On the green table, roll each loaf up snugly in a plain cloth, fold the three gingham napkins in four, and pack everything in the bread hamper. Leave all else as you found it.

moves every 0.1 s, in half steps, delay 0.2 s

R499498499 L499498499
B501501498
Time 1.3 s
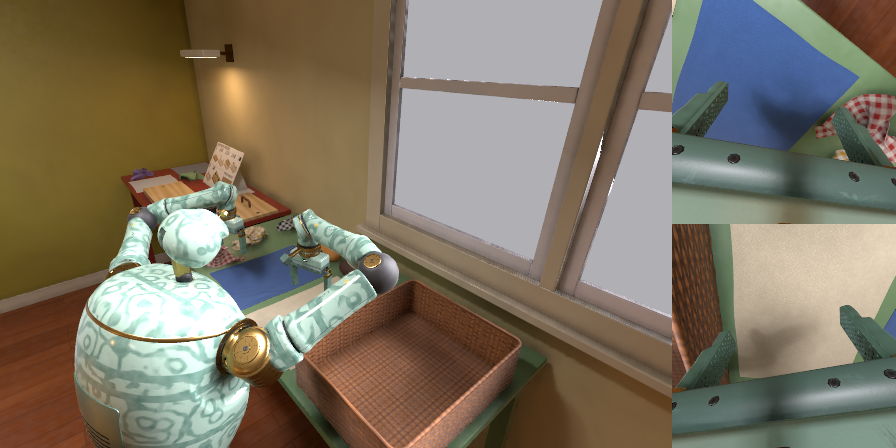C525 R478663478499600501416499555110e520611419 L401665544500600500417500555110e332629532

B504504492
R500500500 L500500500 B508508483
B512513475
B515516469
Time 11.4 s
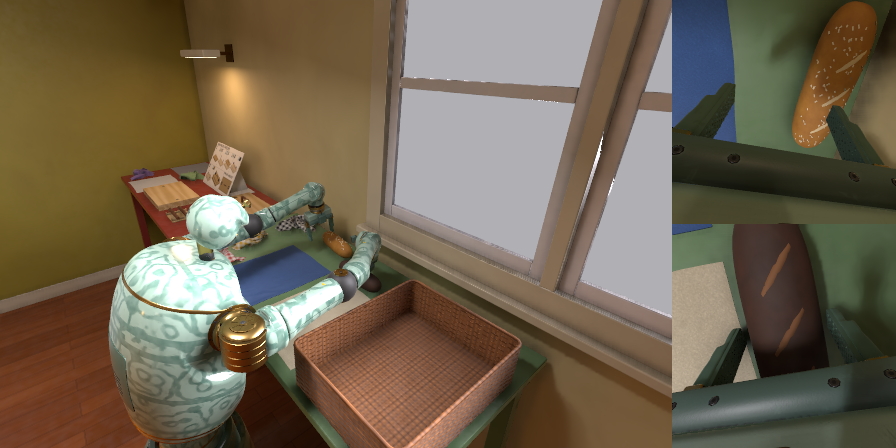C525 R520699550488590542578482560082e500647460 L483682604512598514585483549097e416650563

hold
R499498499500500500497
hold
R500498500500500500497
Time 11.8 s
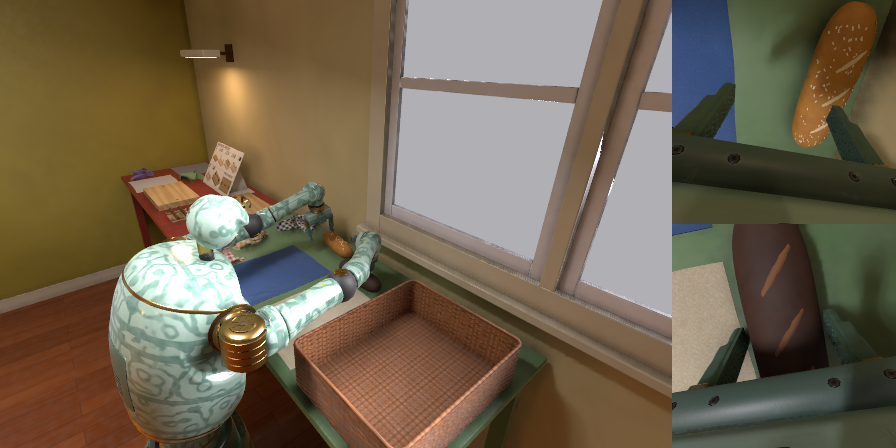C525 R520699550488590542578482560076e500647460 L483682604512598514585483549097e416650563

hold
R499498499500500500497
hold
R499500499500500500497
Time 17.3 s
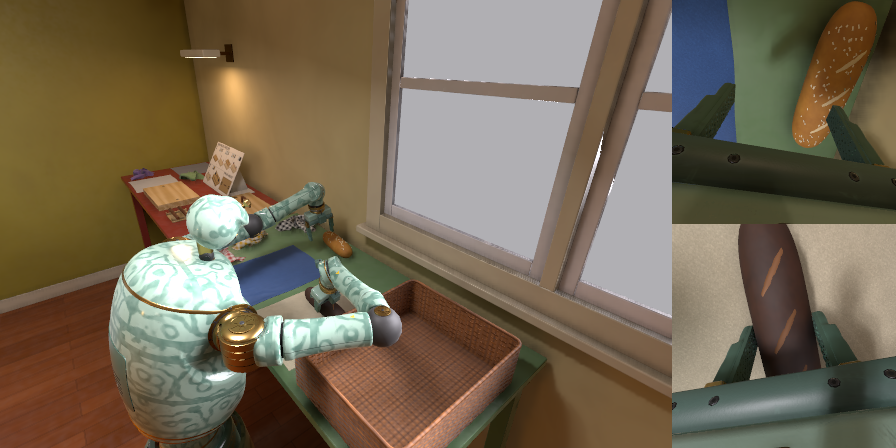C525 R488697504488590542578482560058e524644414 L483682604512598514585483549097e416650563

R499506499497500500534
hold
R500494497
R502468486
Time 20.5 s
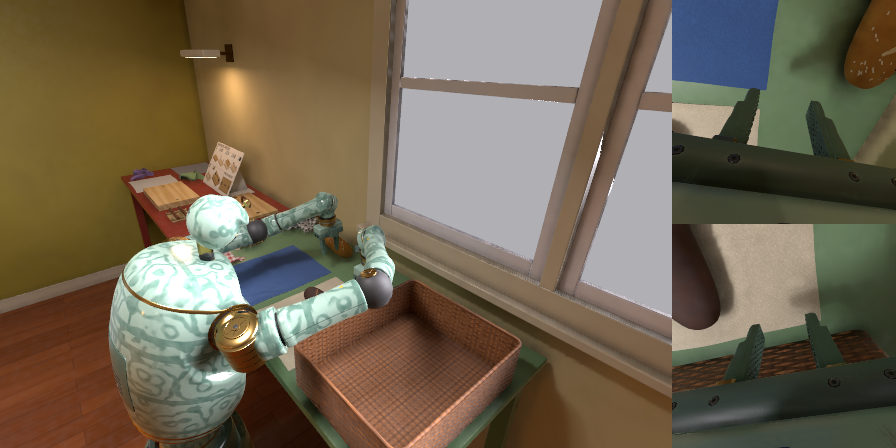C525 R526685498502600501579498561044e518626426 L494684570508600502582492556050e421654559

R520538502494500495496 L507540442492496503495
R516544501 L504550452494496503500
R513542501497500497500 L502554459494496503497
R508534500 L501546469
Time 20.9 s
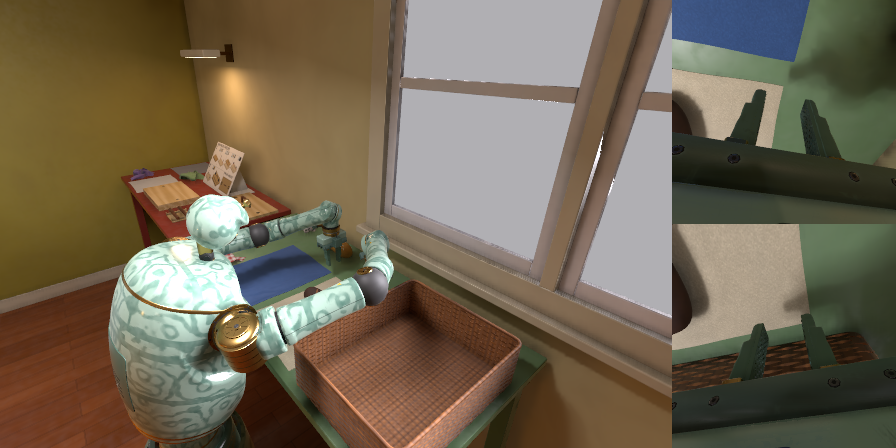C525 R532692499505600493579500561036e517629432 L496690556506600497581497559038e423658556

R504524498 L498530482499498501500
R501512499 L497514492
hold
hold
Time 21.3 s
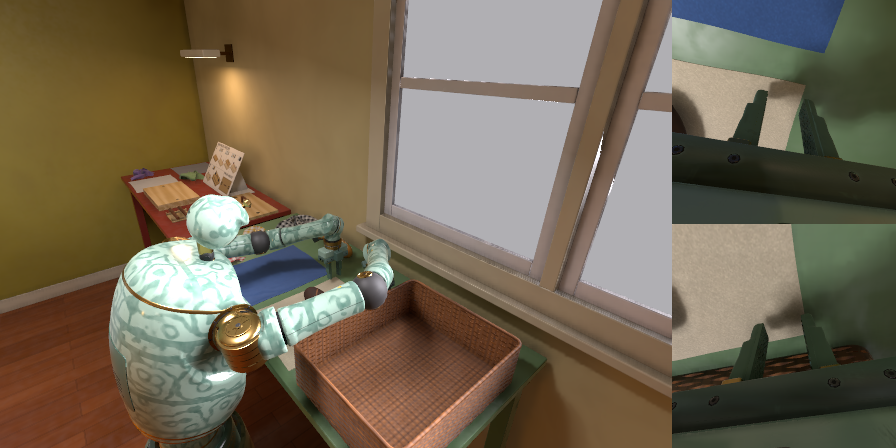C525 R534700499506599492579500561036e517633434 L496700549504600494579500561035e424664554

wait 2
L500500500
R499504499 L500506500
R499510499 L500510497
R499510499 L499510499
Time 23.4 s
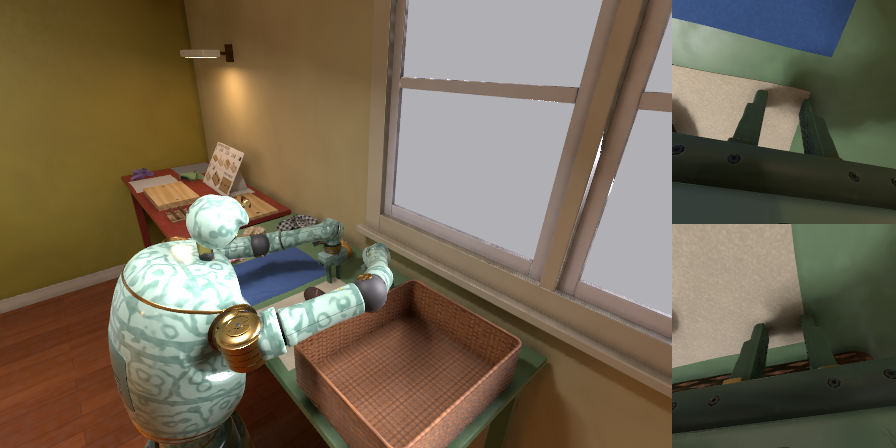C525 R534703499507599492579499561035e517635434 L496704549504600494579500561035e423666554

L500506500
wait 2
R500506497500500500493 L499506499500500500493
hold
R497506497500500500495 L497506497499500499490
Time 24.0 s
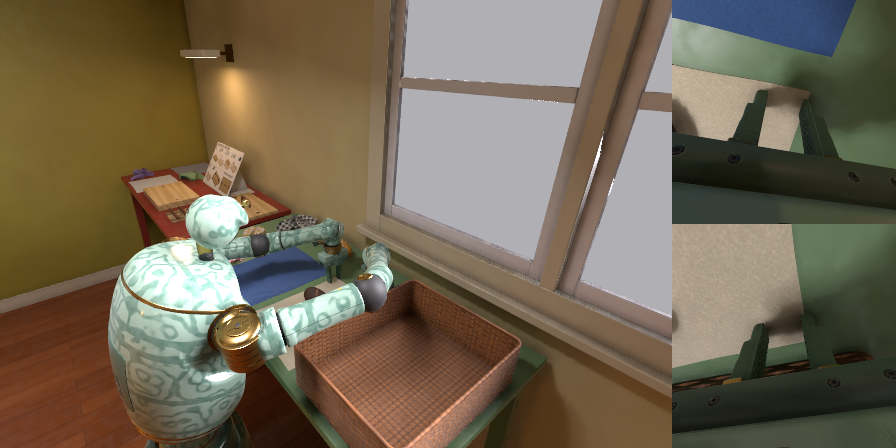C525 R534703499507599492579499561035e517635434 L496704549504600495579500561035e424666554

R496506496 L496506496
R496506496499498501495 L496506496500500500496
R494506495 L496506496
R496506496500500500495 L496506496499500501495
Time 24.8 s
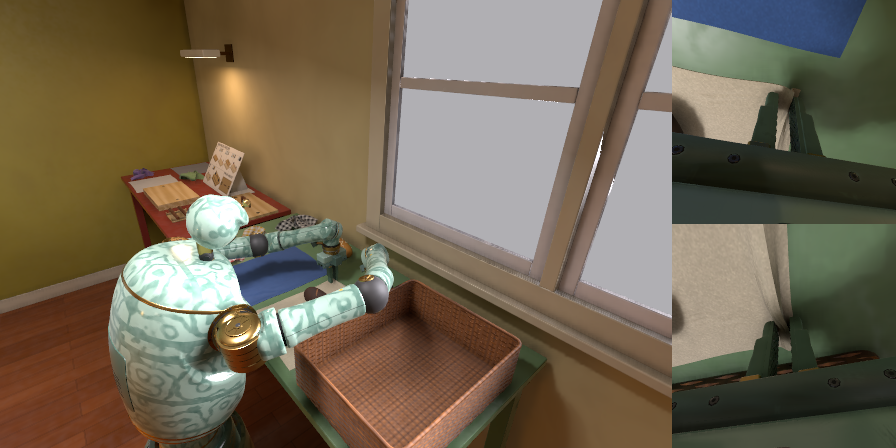C525 R533703498507600493579499561010e518635432 L495704547504600494579500561010e422666555

R494506495 L494506495
R495506493 L494508497
R494506495 L494506497499500501495
R496506496 L494506497
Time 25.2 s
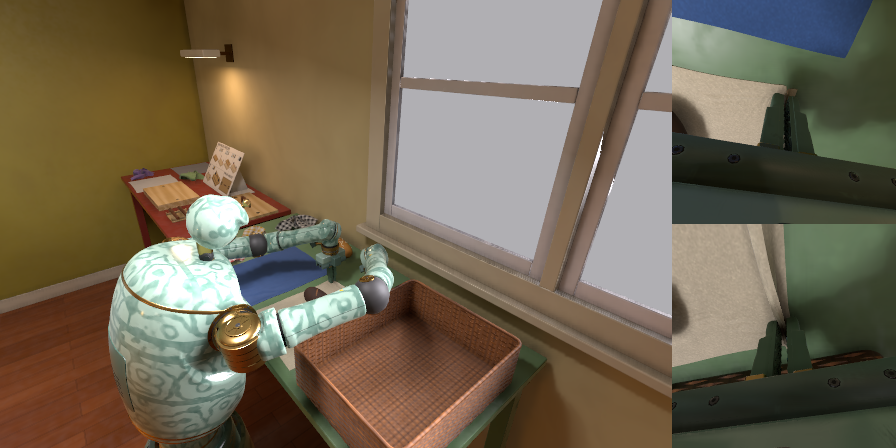C525 R532703498506600493579499561008e518634432 L494704547505600494580500561003e421667555

hold
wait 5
R498504496 L497504500500498500500
R498494496499500499500 L496496499
R497482497 L496482499501500499500
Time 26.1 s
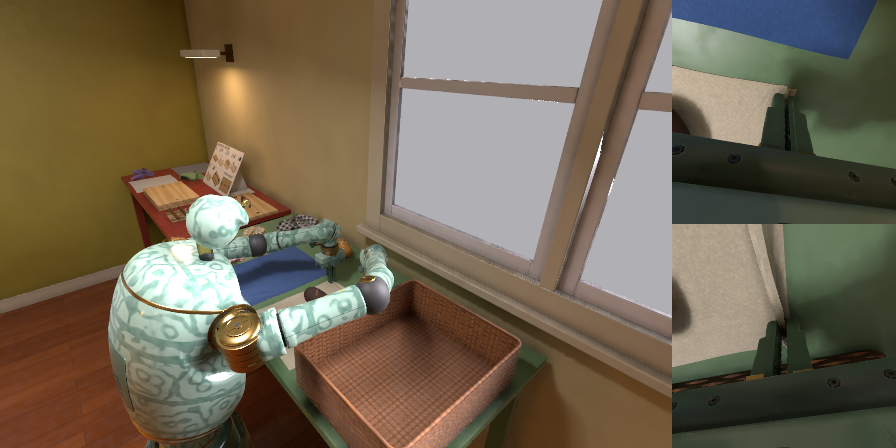C525 R531703497506600493579499561008e519634431 L494704546505600494580500560002e421667555

R496466496500500497500 L494466497503500497500
R493456493501500496500 L491458495503498497500
R490456491501500496500 L488456492504500496500
R487458491504500496500 L487456491504500496500
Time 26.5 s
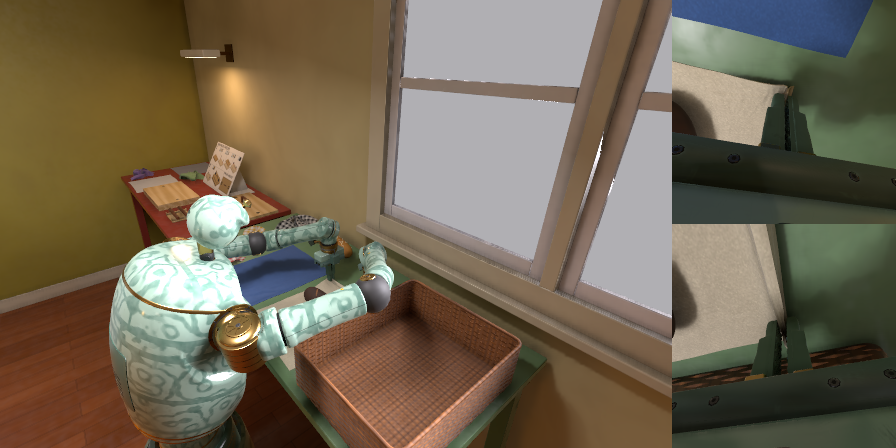C525 R531699497507599492579499561008e518632430 L493700546506600495579499561002e420665557

R485458489504500496500 L484458488504500496500
R482460487503502494500 L482460487504500496500
R479464484504502493500 L479464484505500494500
R477466484505500494500 L478466483505500494500
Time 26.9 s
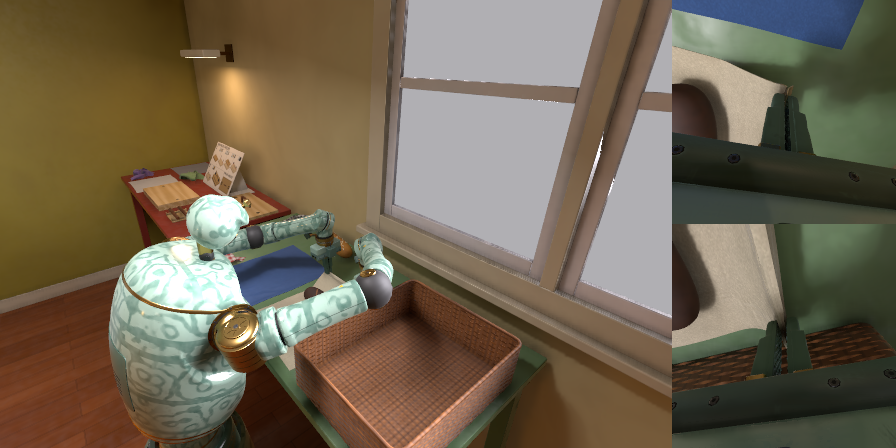C525 R528690495511599495579494561008e519626426 L490691544509600498579494561002e418659560

R474470481505500494500 L475470480505500494500
R471474479507500493500 L472474480504500493500
R469478477507500493500 L469478477505500491500
R469480477504500493500 L468480476507500493500e481494512
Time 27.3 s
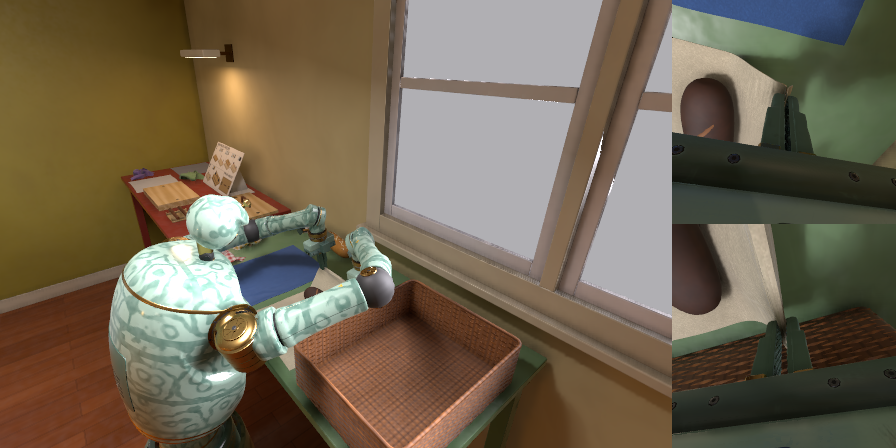C525 R524683491516599498579488560008e519621420 L486684541514599502578487561002e414655564

R468484476504500493500 L469484474505500494500
R466490475507500493500 L469490474505500494500
R465496473507500493500 L468496473507500493500
R466502475505500491500 L466502475507500490500
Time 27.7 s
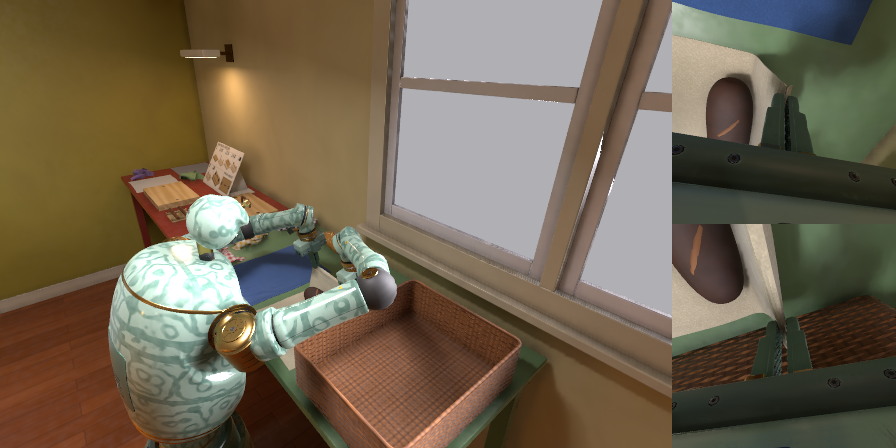C525 R517679486522597503578480560008e519618414 L479680536520598506578480560002e410653567

R466506475505500491500 L466506475507500490500
R468510476508500491500 L466512475508500491500
R469516477508500491500 L471516476508500491500
R472520477507500490500 L474520478507500490500
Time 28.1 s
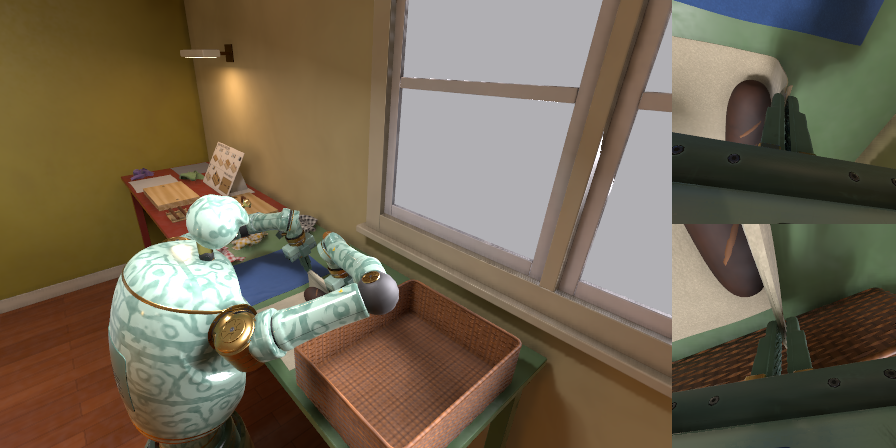C525 R510679480529595508576472558008e519617409 L472680530527596512576472559002e406652569

R475526480507500490500 L475526483507500490500e490526502
R475532483508500491500 L478530483508500491500e493530499
R479534484508500491500 L481534485508500491500
R482532487507500490500 L482534487508500491500
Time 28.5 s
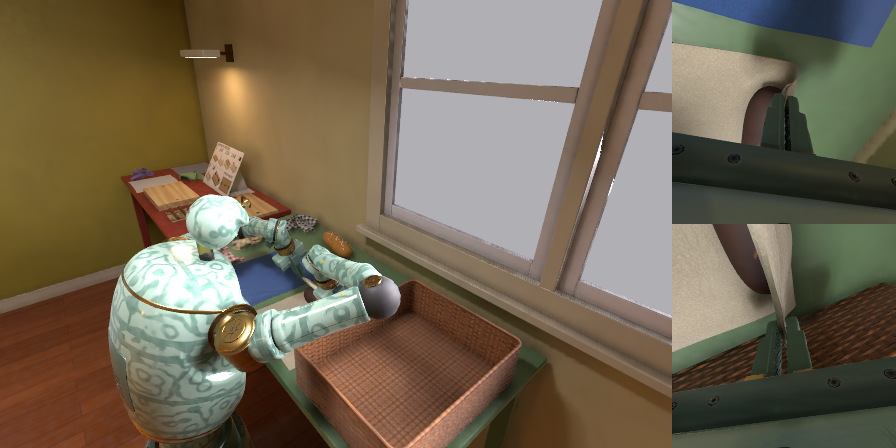C525 R504684476536592514574463556007e520618407 L466684525534592517573463557002e403655570

R487528491504500493500 L487528491507500493500
R491520495504500496500 L493518493505500494500
R496508496 L496510496
R497502497
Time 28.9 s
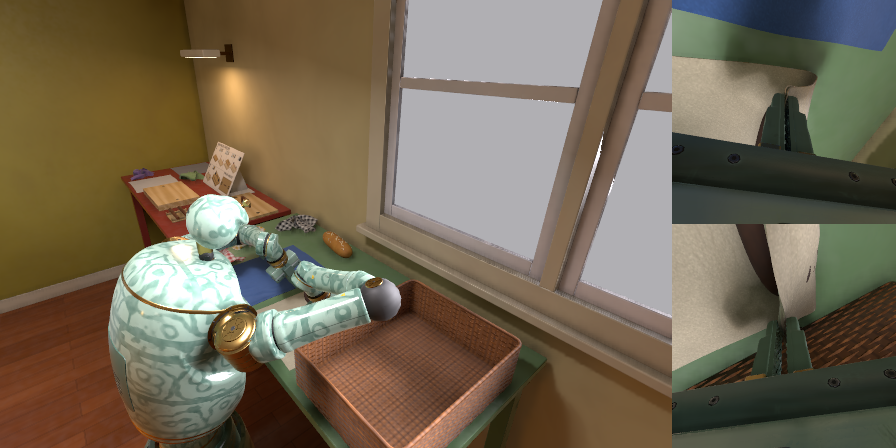C525 R500691473542589518571455554007e521621409 L462691523540589522570455555002e402661569

hold
hold
hold
hold
R501500499 L499500501
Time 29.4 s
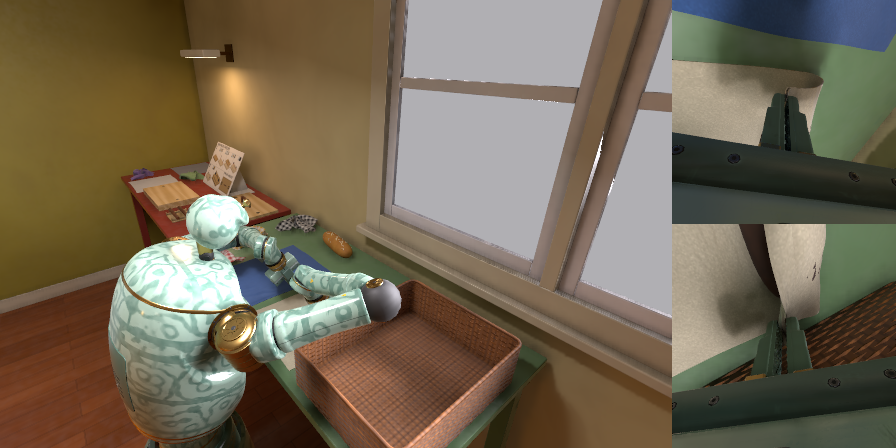C525 R500692473543588519571454554007e521622410 L462693522541588523570453554002e401662569

hold
R499500499
R499500499
hold
R499500499499500499503 L499500499500500500510
R499498499 L499498499500500500509
R499496499500500500511 L499498499500500500520
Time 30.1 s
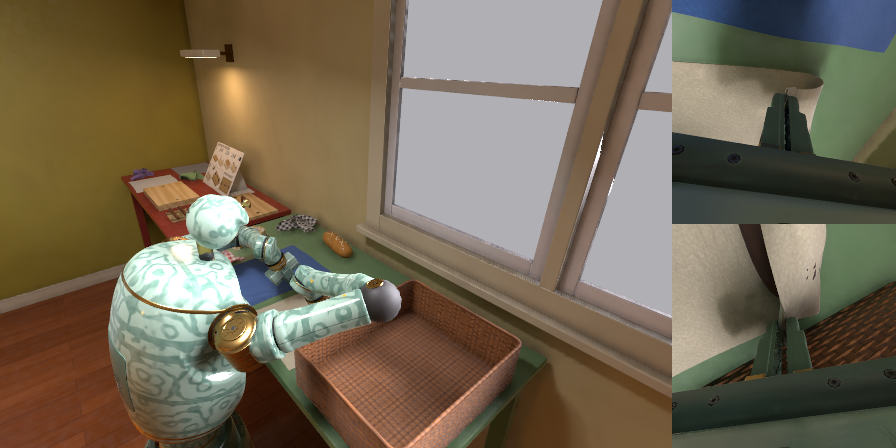C525 R500692473543588519571454554007e521622410 L462693523541588523570453554002e401662569

R499496499 L499496499
R499496499500500500511 L499496499500500500511
L499496499
R499498499
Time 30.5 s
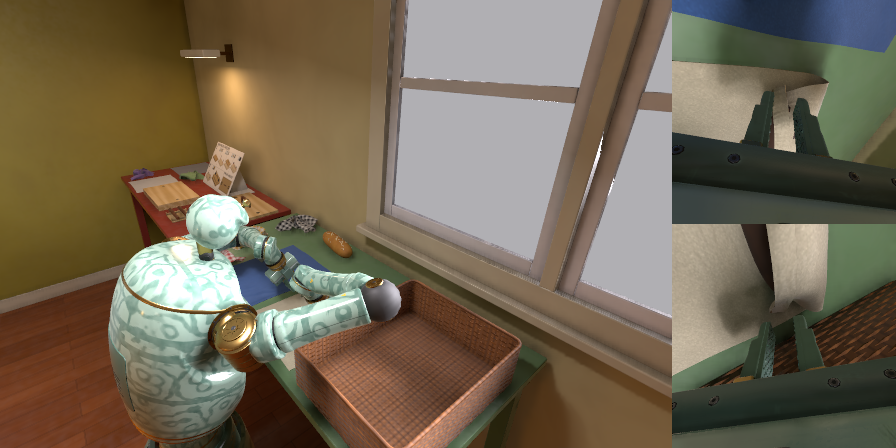C525 R500692473543588519571454554021e521622410 L462693522541588523570454554022e401662569

R499498499 L499498499
hold
hold
hold
R499500499 L499500499
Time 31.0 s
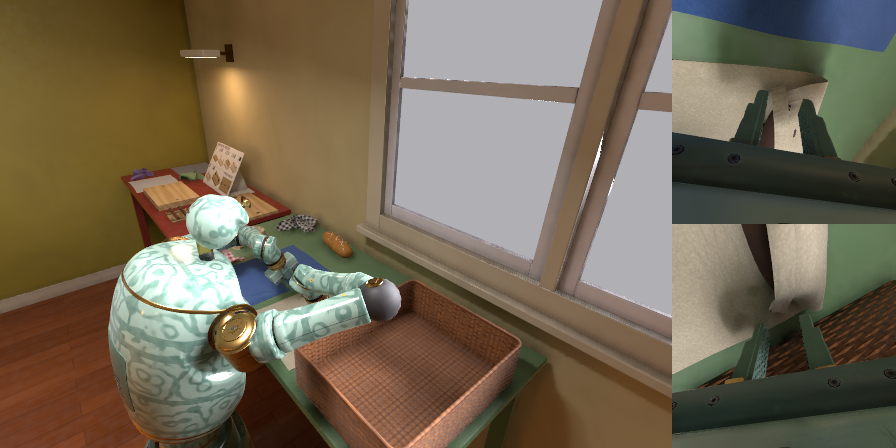C525 R500692473543588519570454554032e521621410 L461692522541588523570454554033e401662569

Re499498499 L499502499e493506496
R499502499e497494500 Le487508491
Re496490502 Le481504488
Re494488500 Le480502487
Re494486500 L499502501e477502484
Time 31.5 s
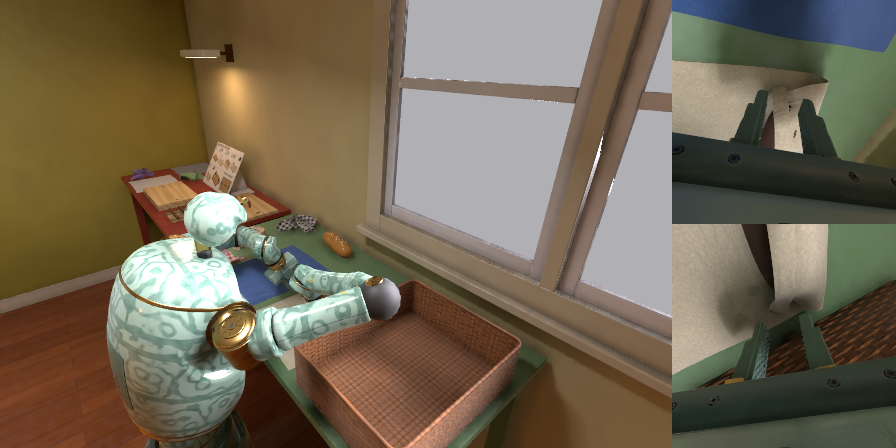C525 R500692472544588519570454554032e520621410 L462693522541588523570454554033e400662568

Re492486500 Le474500484
Re492484500 Le474496481
Re492484500 Le474492481
Re492484500 Le474490481
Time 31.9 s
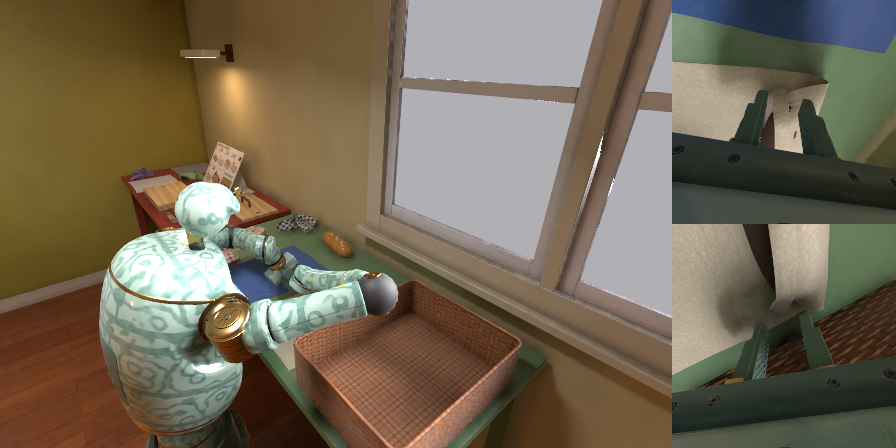C525 R500692473544588519571454554032e519618410 L462693523541588523570454554033e395662565

Re492484500 L499500499e474488481
R499498499e492484500 Le477486484
Re493486499 L499498499e482486487
R499498499e493488499 Le485486489
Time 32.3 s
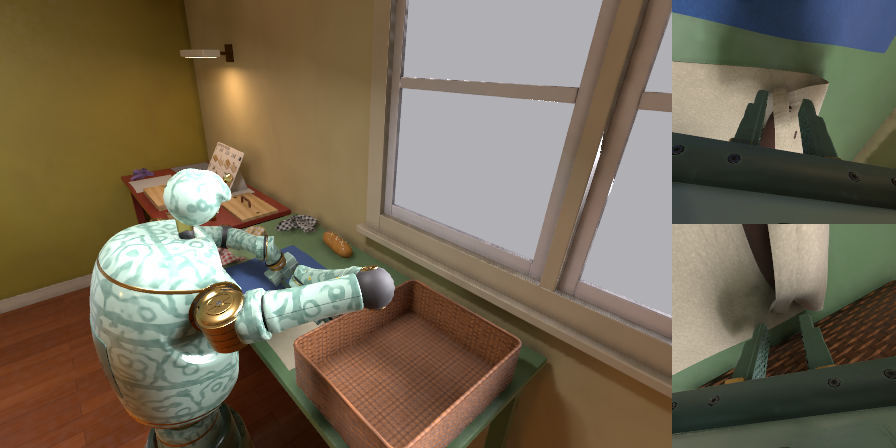C525 R500692473544588518571454554032e517614411 L462693522541588523570454554033e390660561

R499498499e496490499 L499498499e488488492
Re496494499 Le491492495
hold
hold
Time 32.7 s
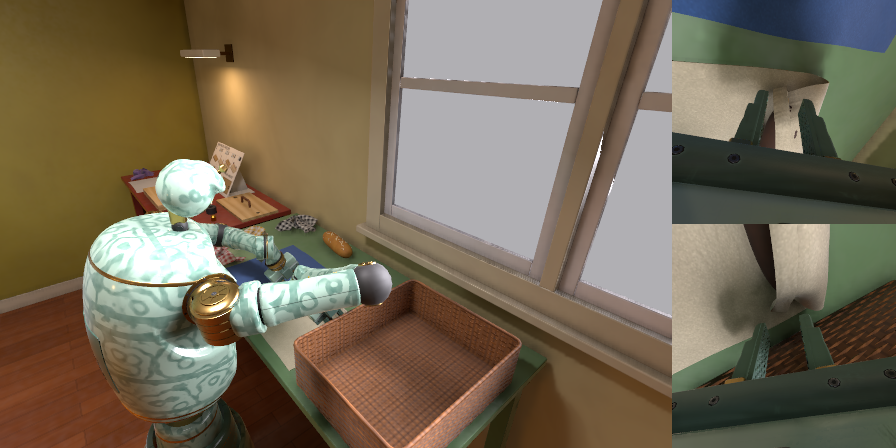C525 R500692472543588519571454554032e515612411 L461693522541588523570454555033e386657558

hold
L500496500
hold
hold
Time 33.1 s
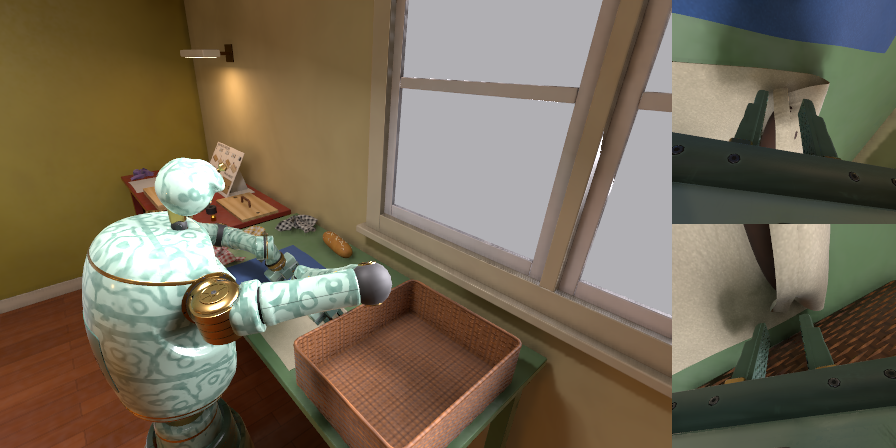C525 R500692472543588519571454554032e515612411 L461693522541588523570454555033e386657558

R488496492497498503500 L488496492497500503500
R474494481493498510500 L472494480493500510500
R458494469488500516500 L458494469488500516500
R444496460484500521500 L446496461484502521497
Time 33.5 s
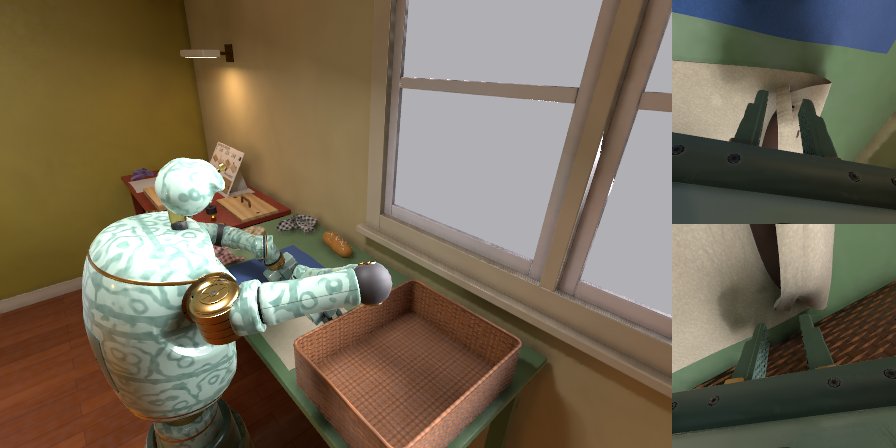C525 R498691471542589518571456555032e515611411 L460692521539589521571456555033e386656558

R439498457483500522500 L439496457481500523500
R439498454481500523500 L437498456483500525500
R440500453483500522500 L439500454484500523500
R441502454485500519500 L441504454484500521500
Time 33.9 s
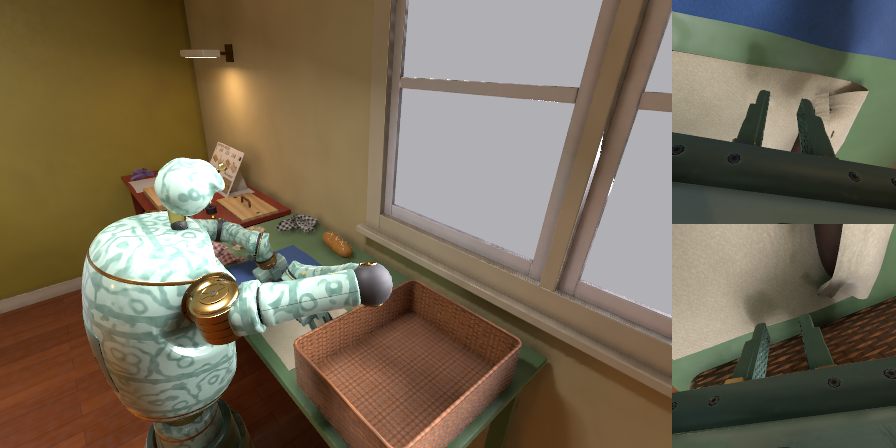C525 R486691463528596507576474559032e515611409 L448691513525596510576474559030e386653560

R443512459486500515500 L444512457488500516500
R446522461489500512500 L446520458491500513500e494518495
R449530461492500512500 L450530460492500512500
R452536461493502510500 L452536461492500509500
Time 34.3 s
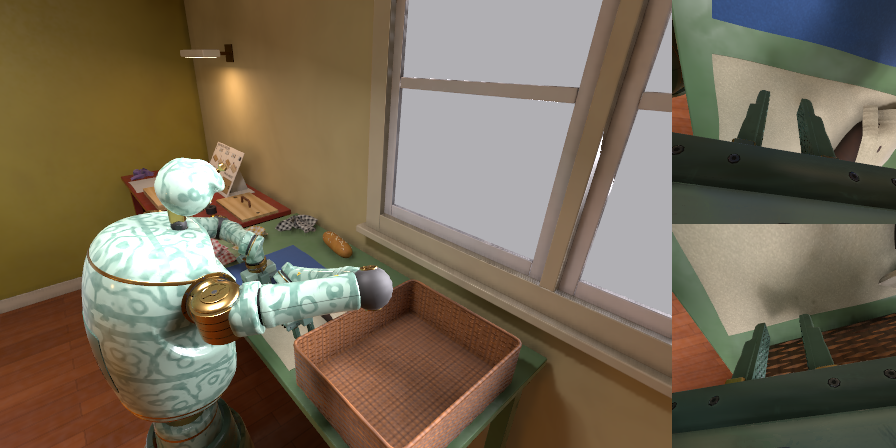C525 R474693454515599497578490561032e516613409 L436693504512599501579490560030e386650561

R460532469493502507500 L460532469493500507500
R471524479495500506500 L471524479495500506500
R485512489 L485514489
L496504496
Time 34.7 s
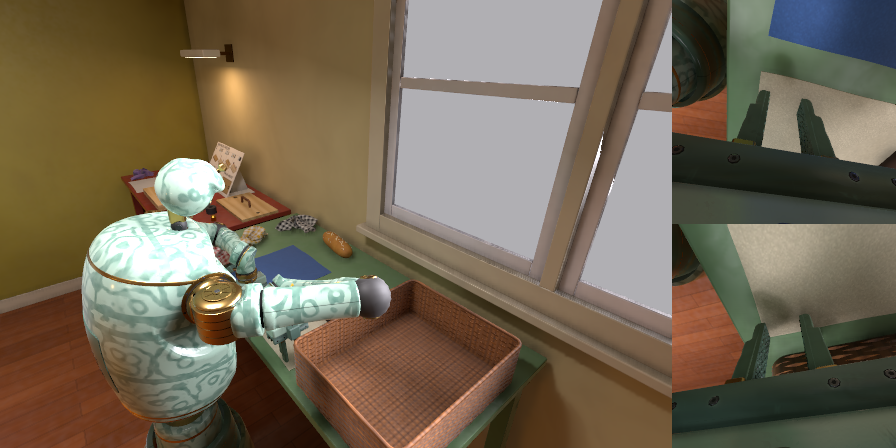C525 R464700446509599491579498561032e515621411 L426700496506600496579498561030e384656559

R499500499 L499500499
hold
hold
R500504500 L500504500
R500510500 L500510500
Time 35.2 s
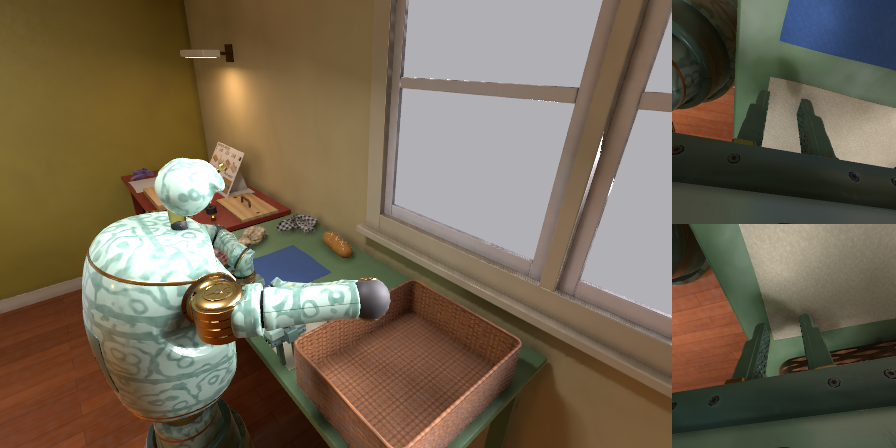C525 R463701445508599491579499561032e515622412 L425702495505600495579499561030e383658558

R500512500 L500512500
R501508499 L500508500
R500504497
R499502499 L499504499
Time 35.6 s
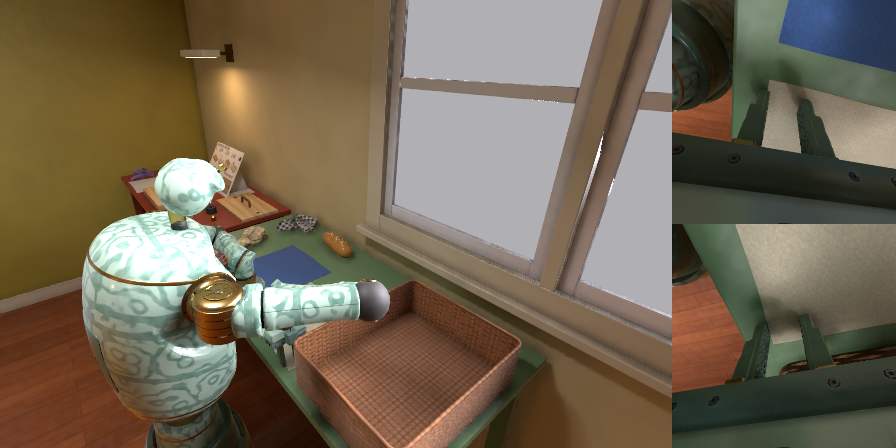C525 R463703445508599491579499561032e515624412 L425704495505600495579499561030e382659558

R500504500500500500497
R500504500500500500508
hold
hold
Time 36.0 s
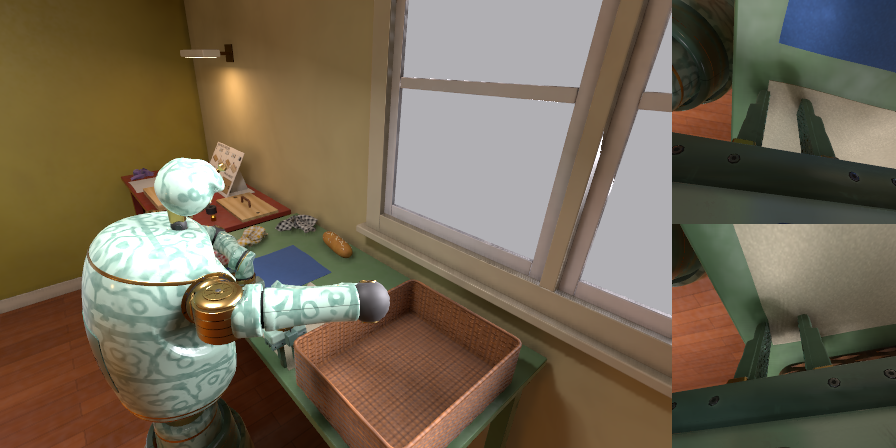C525 R464704445508599491579499561030e515624412 L425704495505600495579499561030e382659558

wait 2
R500504500499500501493 L500504500500500500494
R501504501 L501504501
R503504500500500500496 L503502503500500500490
R504504501 L504502504
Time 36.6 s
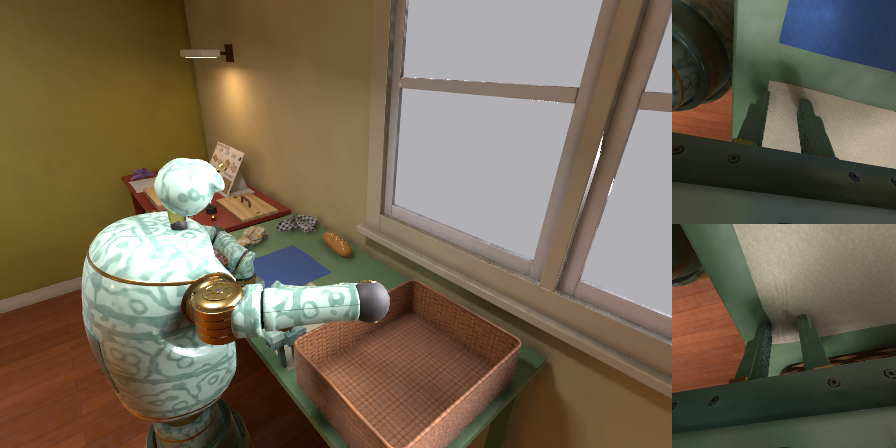C525 R464704445508599491579499561024e515624412 L425704495505600495579499561028e382659558

R504504501499500501494 L506504503500500500496
R506504503 L506504503
R506504503500500500496 L504504504500500500495
R507504504 L506502505
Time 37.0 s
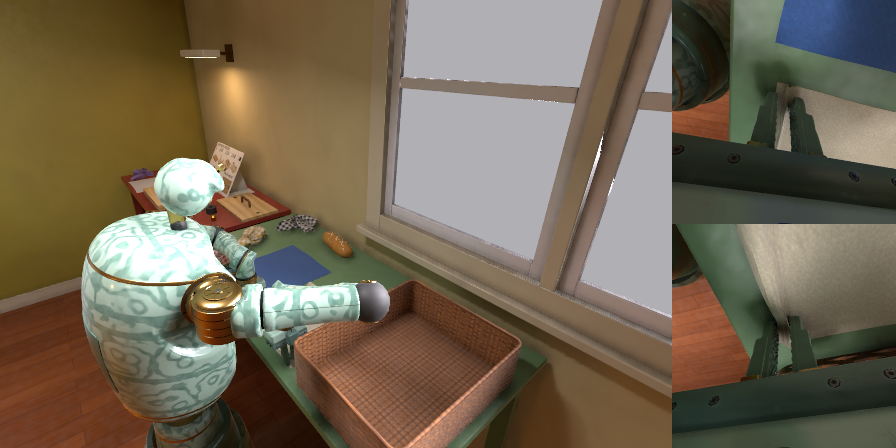C525 R464703446508599491579499561014e515624411 L426704496504600495580500561015e382659558

R504504504499500499497 L506504505500500500497
R504504504 L504504504
R506504503500500500495 L504504504500500500495
R506504503 L504504504
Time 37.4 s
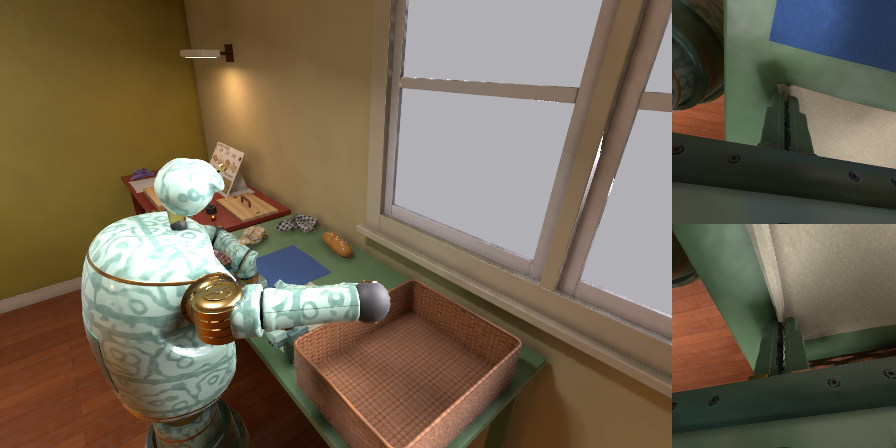C525 R465703447508599491579499561004e515624411 L427704497504600495580500561003e382659558

R506504503 L504504504
hold
hold
hold
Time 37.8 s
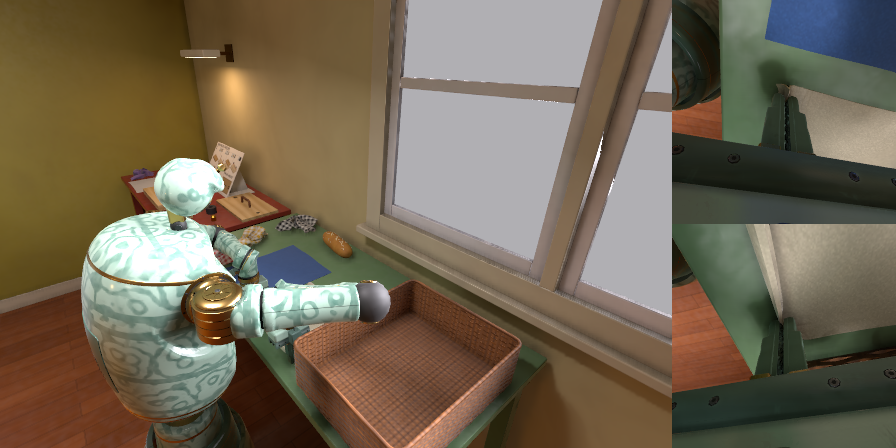C525 R466703447508599491579499561002e515623411 L427704497504600494580500560002e382659558

R501488501497500500500 L501488501
R503472503496500502500 L504472504
R504456504497502503500 L506456505499500501500
R509446505497502503500 L507446504497500503500
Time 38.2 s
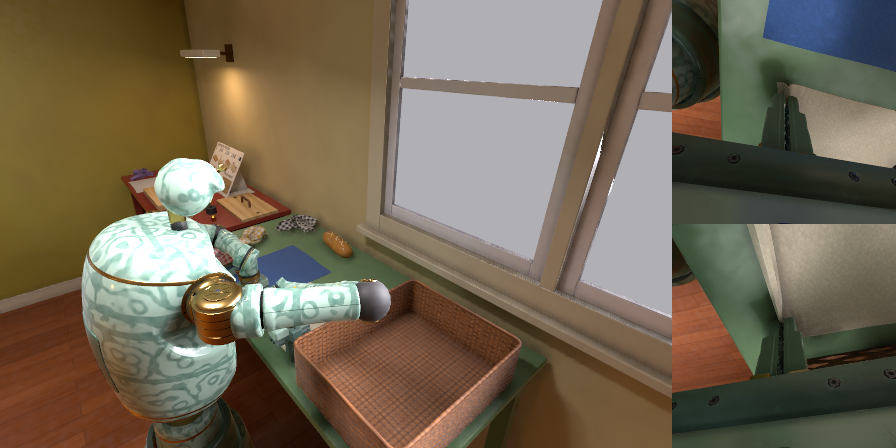C525 R466702448507599490579500561002e515623411 L428702497504600494580500561002e383658558

R512444508496500504500 L510442507496498504500
R513446509494500503500 L513444509497498506500
R516446512494500503500 L516446512497500506500
R519448515496500504500 L519448515496500504500e512462508
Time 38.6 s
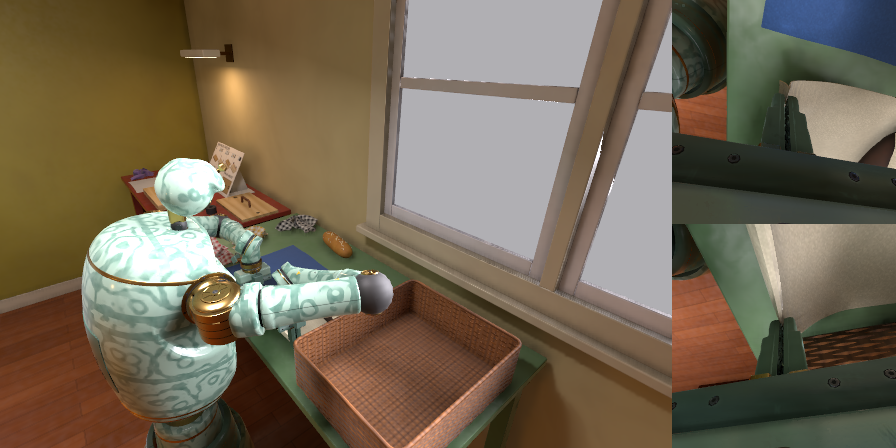C525 R468690449504599488579504561002e516615408 L430691499502600492579503561002e387649561

R521450516496502504500 L522450517496500504500e510466507
R523452519496502504500 L523452519496500504500
R529456521496500504500 L528454520496500504500
R532458524496500504500 L531456523496500504500
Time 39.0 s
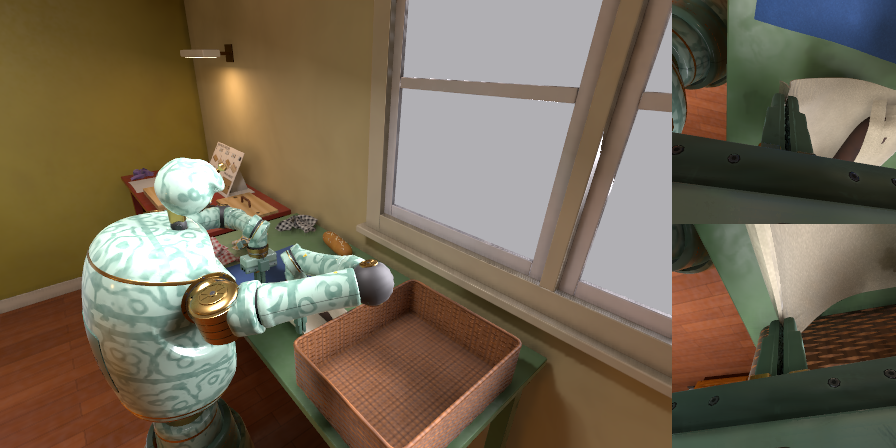C525 R472679452501599485579508560002e515608406 L434680502498599490579508561002e390640564

R532460524496500504500 L531460526497500506500
R534462525496500504500 L532464527499500504500
R535466527496500504500 L535466527497500503500
R538470530497500503500 L538470530496500504500
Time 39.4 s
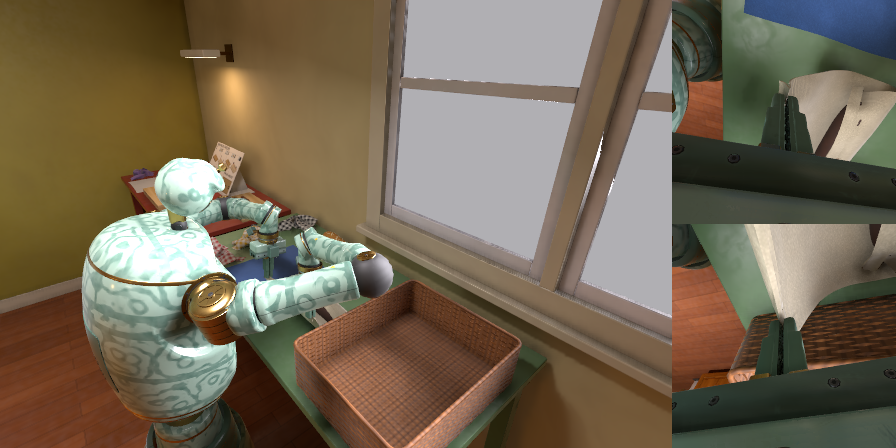C525 R479670458497598482579513560002e514602405 L441670508494599487579512560002e393632564

R542476531497500503500 L540476531496500504500e517488494
R542482531497500503500 L541480532497500503500e518494492
R544488532497500503500 L542486534499500501500
R545492533 L544492535499500501500
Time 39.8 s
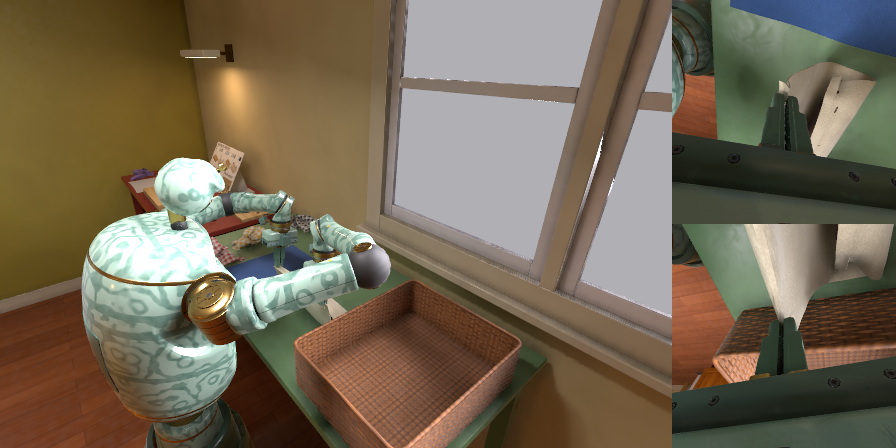C525 R488664464494598480578517560002e513598407 L450664514491598484578517560002e396627564

R545494533499500501500 L544494535500500503500
R545494533499500501500 L544496535500498503500
R545496533499500501500 L544496535499498501500
R545500533497500500500 L544500535499500501500
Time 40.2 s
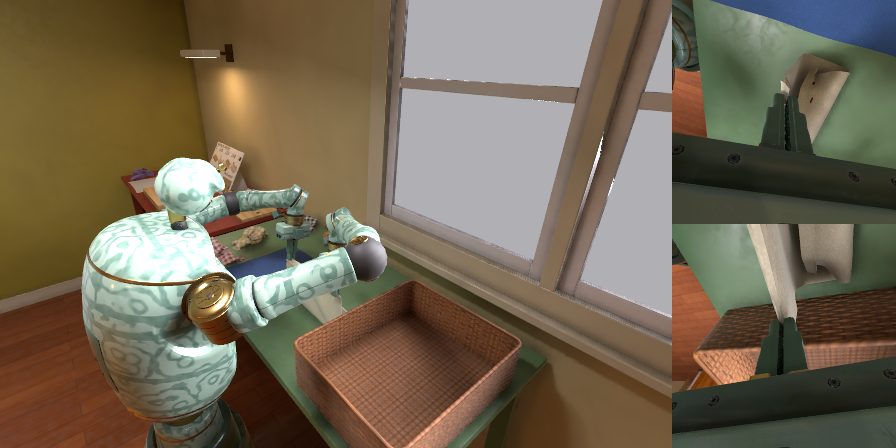C525 R498662472492597478578520560002e512597412 L460662522489598483578519559002e401625562

R545506533 L544506535
R544512532 L544514535
R542520531 L540520534e527520479
R541524529 L538526532
